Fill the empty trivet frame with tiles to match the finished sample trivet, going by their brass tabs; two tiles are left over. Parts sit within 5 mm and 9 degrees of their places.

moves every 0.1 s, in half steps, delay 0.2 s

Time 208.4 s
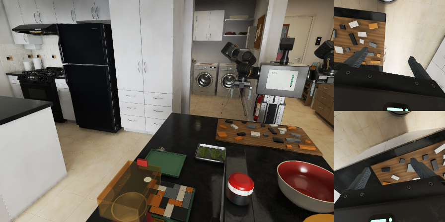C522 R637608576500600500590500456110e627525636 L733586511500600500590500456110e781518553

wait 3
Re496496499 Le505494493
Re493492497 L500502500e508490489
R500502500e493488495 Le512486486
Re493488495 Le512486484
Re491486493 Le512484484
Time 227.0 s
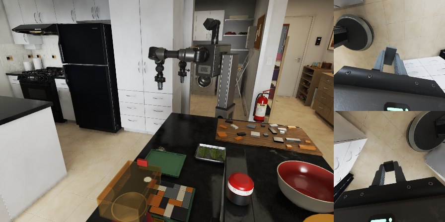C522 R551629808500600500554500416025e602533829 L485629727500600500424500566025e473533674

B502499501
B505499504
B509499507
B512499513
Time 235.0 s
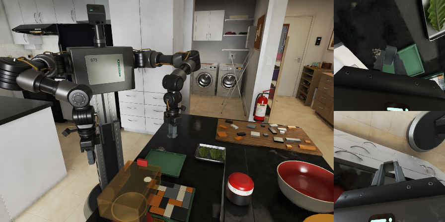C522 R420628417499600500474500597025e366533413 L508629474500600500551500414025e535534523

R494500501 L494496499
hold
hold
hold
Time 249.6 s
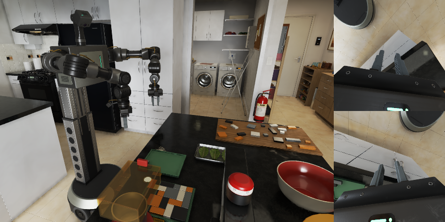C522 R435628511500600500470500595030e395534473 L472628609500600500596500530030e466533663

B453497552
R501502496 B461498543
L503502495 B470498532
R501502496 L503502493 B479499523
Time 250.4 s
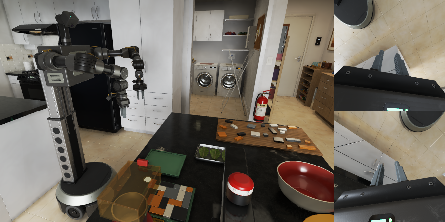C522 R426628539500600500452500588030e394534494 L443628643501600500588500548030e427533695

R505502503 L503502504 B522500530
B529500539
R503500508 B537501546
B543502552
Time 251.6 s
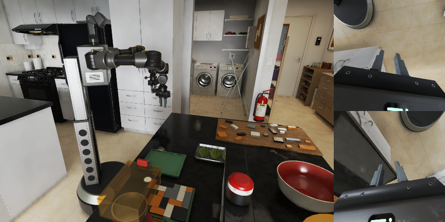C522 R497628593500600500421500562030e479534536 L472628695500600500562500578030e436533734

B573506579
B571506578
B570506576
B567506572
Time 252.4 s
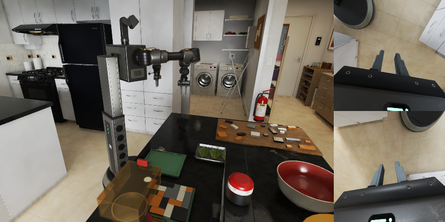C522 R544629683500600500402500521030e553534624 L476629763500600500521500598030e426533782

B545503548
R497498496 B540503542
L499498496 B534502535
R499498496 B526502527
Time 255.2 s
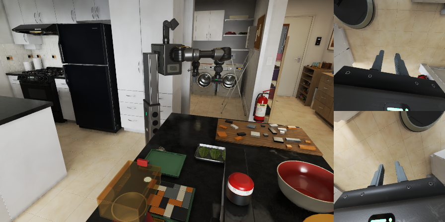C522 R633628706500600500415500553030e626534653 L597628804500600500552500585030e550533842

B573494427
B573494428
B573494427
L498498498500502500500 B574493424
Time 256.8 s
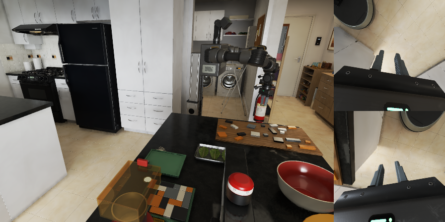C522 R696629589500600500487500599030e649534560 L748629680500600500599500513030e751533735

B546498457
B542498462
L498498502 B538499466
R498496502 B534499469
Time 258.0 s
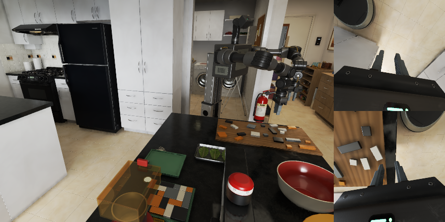C522 R694628548500600500512500599030e641534531 L768628622500600500599500488030e785533675

B507500468
R495502497 L497500496 B511500452
L496502490 B514499442
R497504492 B516499435
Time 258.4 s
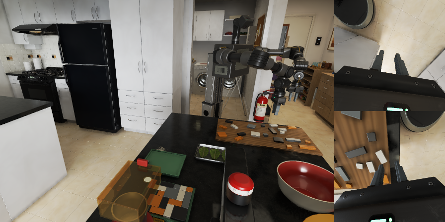C522 R687628544500600500518500598030e636534530 L766628614500600500598500481030e786533667

L497500496 B517499433
B516499437
B514499442
B511499454
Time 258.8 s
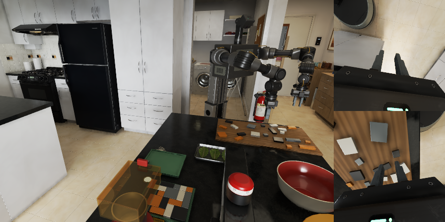C522 R665629531500600501537500593030e613534528 L755629584500600500593500463030e786533634

B507500469
L503500504 B503500485
R505498505 L505500505
L505498507
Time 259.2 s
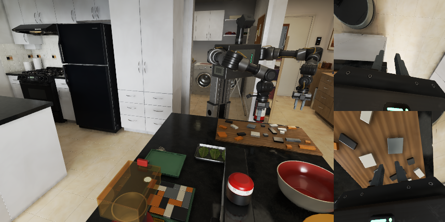C522 R650629526500600501547499588030e596534529 L746628568500600501588500452030e782533611

hold
hold
hold
hold
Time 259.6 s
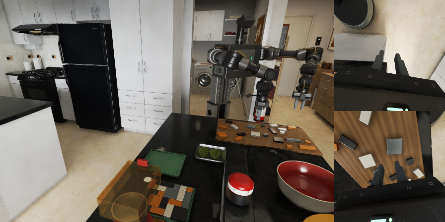C522 R651628527500600500547500588030e596534530 L747628569500600500588500452030e782533611

hold
hold
R502498498 L488502486500514500508
R501498494 L473504468500528500500
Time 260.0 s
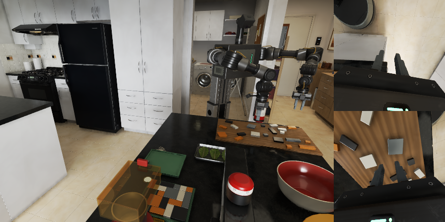C522 R650628526500600500548500588030e595534530 L746628568500600500588500452030e782533610

R499500492 L455506446500544500500
L445508436500554500500
L438510429500562500500
L440510430498562500500
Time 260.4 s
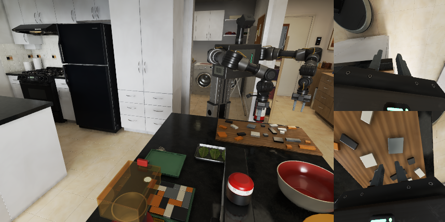C522 R650628525500600500548500588030e595534530 L739630559500600501572501430038e773534602

L440508430498562500500
L441508432498562500500e413496451
L440510430498562498500e405498452
L442512430498560498500e400502457
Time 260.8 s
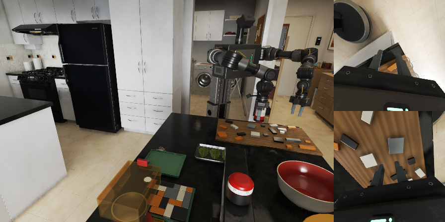C522 R650628526500600500548500588030e595534530 L727632545499600501535501406038e756534591

L448516439500554500500
L458518450500546500500
L475520468498534500500
L487520484498522500500
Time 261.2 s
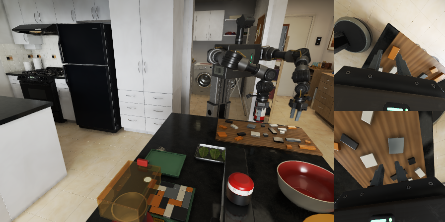C522 R650628525500600500548500588030e596534530 L717634534500600501501501400038e740535585

L497514494498512500500
hold
hold
hold
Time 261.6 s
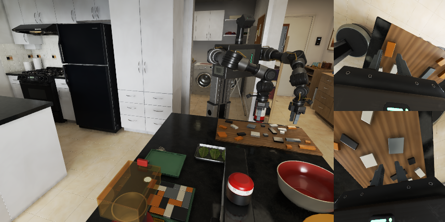C522 R650628526500600500548500588030e595534530 L714637530500600500486500401038e732539583

L498522500
L496544501e488544498
L496548501e486552500
L500536500e490540500
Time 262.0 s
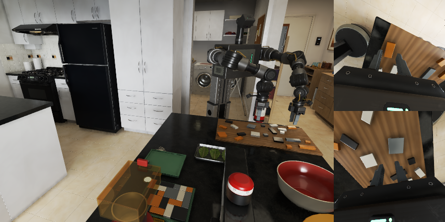C522 R650628526500600500548500588030e595534530 L714640530500600500486500401038e732540583

L500524500e492524501
L500516502e496516499
L500508500
L500506500
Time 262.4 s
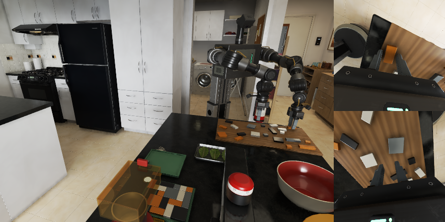C522 R650628526500600500548500588030e595534530 L714647530500600500487500401038e729549583

L500502500
hold
L500498500500500500483
hold
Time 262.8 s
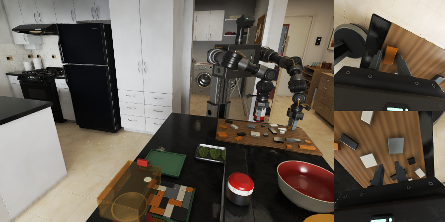C522 R650628526500600500548500588030e595534530 L714648530500600500487500401038e729549584

hold
hold
hold
hold
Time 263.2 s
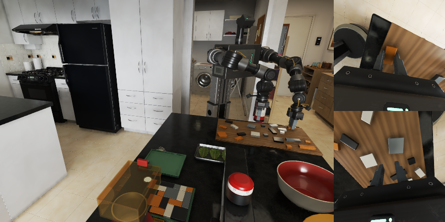C522 R650628526500600500548500588030e595534530 L714648530500600500487500401025e729549583

L500496502
L502476502
R505500505498498500508 L505450503
R528508522498492500500 L515426516
R555516542500486500500 L527414532
R575526555500482500500 L547428553
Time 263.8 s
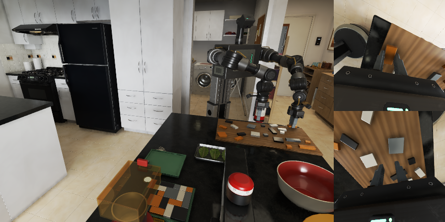C522 R651628526500600500547500588036e597535530 L714642531500600500486500401025e734542584

R582532560500480500500 L564450571
R564536547500482500500 L572476584e609462548
R537532529500486500500 L574490584
R512520512 L572500586
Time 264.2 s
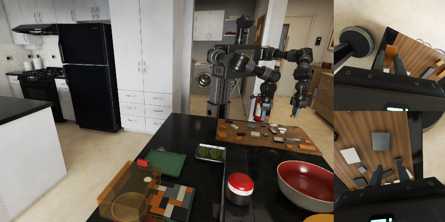C522 R666634537500600500535500594038e612540532 L724629542500600499486499401025e755531591

L570500584
L562498575
L555500564
R502500500 L542500548
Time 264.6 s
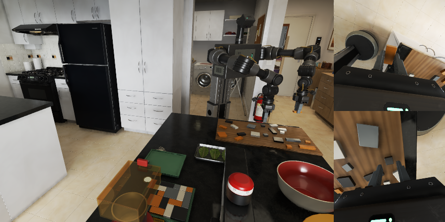C522 R668638539500600500531500595038e615542532 L739628559500600499486499401025e773529603

L527500532
L512500514
hold
hold
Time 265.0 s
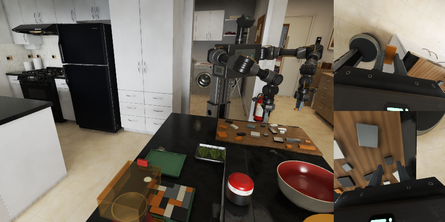C522 R669638539500600500531500595038e615542532 L747628568499600500486500401025e780529609

hold
hold
R500520500
R500542498
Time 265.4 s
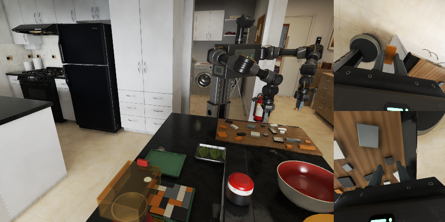C522 R669638539500600500531500595038e615542532 L747628568500600500486500401025e780529609

R500548500
R502536500
R500524500
R500516500
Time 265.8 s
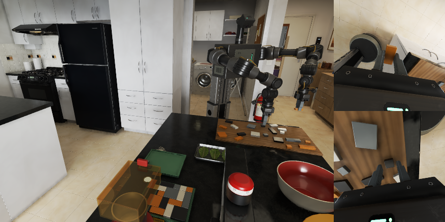C522 R669644539500600500531500595038e616546533 L747628568500600500486500401025e780529609

R500508502
R500504502
hold
R500502500500498500483
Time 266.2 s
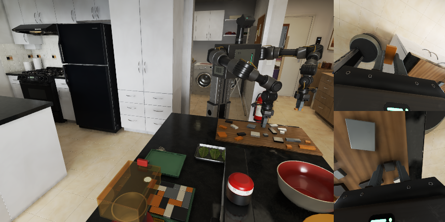C522 R669648539500600500531500595038e616549533 L747628568500600500486500401025e780529609

hold
R500500500
hold
hold
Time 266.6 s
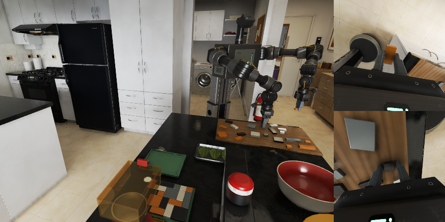C522 R669648539500600500530500595036e616549533 L747628568500600500486500401025e780529609

hold
R498496500
R498478500
R498456498
R489432492
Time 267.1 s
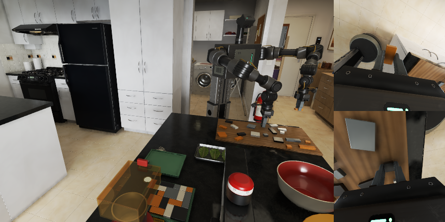C522 R669647539500600500530500595025e616548533 L747629568500600500486500401025e780529609

R475418482
R454426467
R439446457 L498498500
R434470454
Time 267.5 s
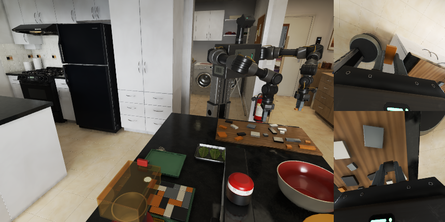C522 R666634536500600499530501595025e612541532 L747629568500600500486500401025e780529609

R441488459e440482493
R456496466e457490497
R470498478e471494498
R486496490e486492498
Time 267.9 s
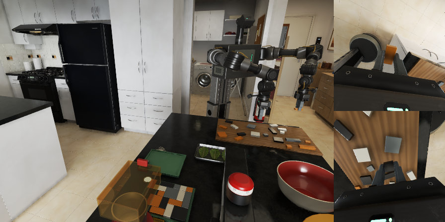C522 R653629528500600500530500595025e599535530 L746629568500600500487500401025e780529609

hold
hold
hold
B500500501
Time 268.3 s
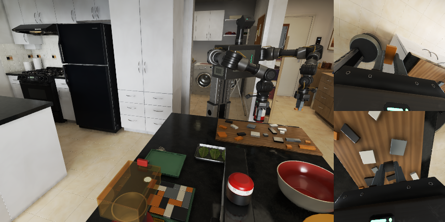C522 R650628526500600500530500595025e595534530 L746628568500600500486500401025e780529609

B498500509
B495500525
L503500504 B491500543
R505498505 B489499558
R507496505 L505498507 B487499566
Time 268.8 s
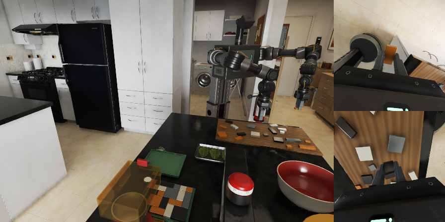C522 R658629527500600500524500597025e603534528 L751628575500600500493500400025e783529619

L503498506 B486499568
B486499565
B489499557
B491500543
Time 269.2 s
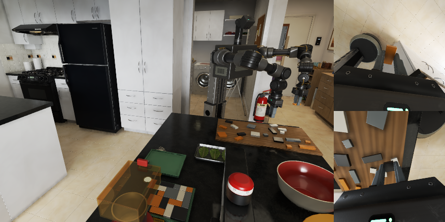C522 R681628536499600500507500600025e623534527 L764628600499600500510500400025e787529644

R498502498 B495500525
R497502496 B497500510
R495502495 L497500492 B496500506
L497500494 B491500509
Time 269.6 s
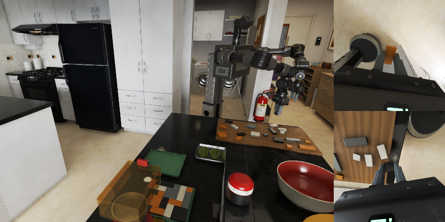C522 R693628544500600499496501600025e639534529 L769628616500600499521500402025e787529666

B486500516
B480499522
R501496508 B474499529
R503498506 L501498506 B468499534
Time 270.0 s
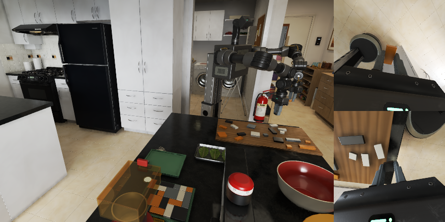C522 R693629548500600500493500600025e640534531 L767629622500600500524500403025e784529672

B464499538
B459498544
B454498550
L499498504 B450497554
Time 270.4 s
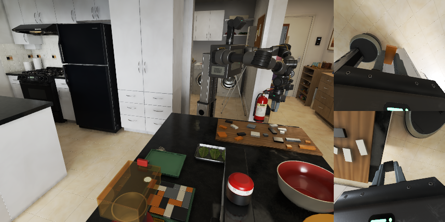C522 R698629567500600500481500598025e647534544 L761628650500600500536500407025e771529703

B445497559
R499496504 B442497563
B439496566
L496498499 B434496572
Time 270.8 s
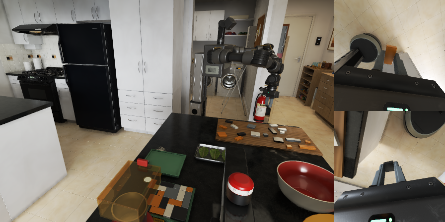C522 R699628590500600500466500594025e652534557 L750629682500600500549500413025e754529731

B432495572
B430495575
B428495578
R498500500 L498498500 B427495579
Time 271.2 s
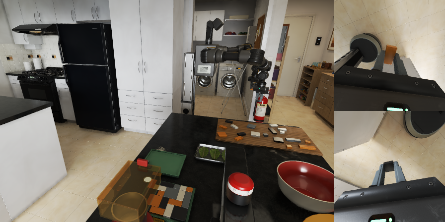C522 R693628626500600500445500583025e655534586 L720628728500600500569500427025e709529780

B425494582
B425494583
B423494582
B423494582
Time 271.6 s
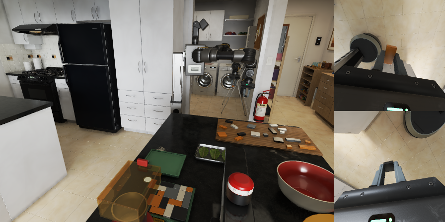C522 R682628657500600500428500570025e654534606 L687628762500600499582500443025e671529807

R498498498 B424494582
B424494582
B426494580
B428494578
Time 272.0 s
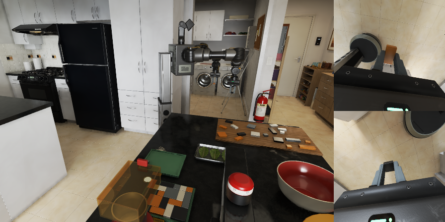C522 R660628688500600499414500550025e645534632 L639628791500600499594500465025e614529831

B429494576
B431494573
B435495568
R501500496 B438495565
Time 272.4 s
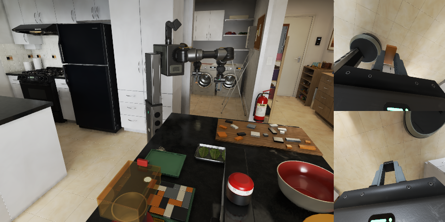C522 R629628714500600499404500526025e628534659 L583628808500600499600500491025e540529840

L504500497 B442496561
B445496558
B449497552
B453497548
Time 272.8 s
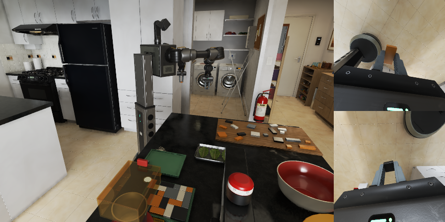C522 R603628727500600500400500507025e612534673 L540628811500600500600500510025e492529834

R500500498 B458497542
B464498536
R504502499 L504500499 B469498528
B474499523
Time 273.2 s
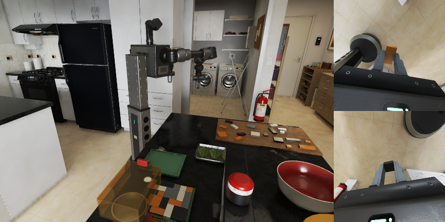C522 R582628734501600500400501493025e599534682 L508628808501600500597500524025e457529824

R504502499 B479499517
R504500497 L506500499 B484499512
B489499508
B495499503
